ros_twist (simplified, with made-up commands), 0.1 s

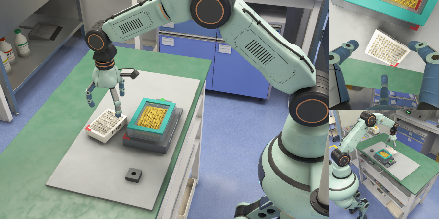R 581 -5 122, 0 0 -100, 27 96 0, 108, tips 0 -64 147, 53 31 147, -53 31 147. Base. Camera 137 881 901, 21 -74 -64, -96 -27 -1

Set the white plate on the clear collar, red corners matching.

twist: {linear: {x: 0.013, y: 0.004, z: -0.134}, angular: {x: 0.00, y: 0.00, z: 0.00}}
gripper: {position: 0.096}
thumb: {thumb_x: 0.000, thumb_y: -0.079, thumb_z: -0.002}
index: {index_x: 0.097, index_y: 0.058, index_z: -0.002}
middle: {middle_x: -0.097, middle_y: 0.058, middle_z: -0.002}
cmd_vel: {linear: {x: 0.000, y: 0.000}, angular: {z: 0.00}}
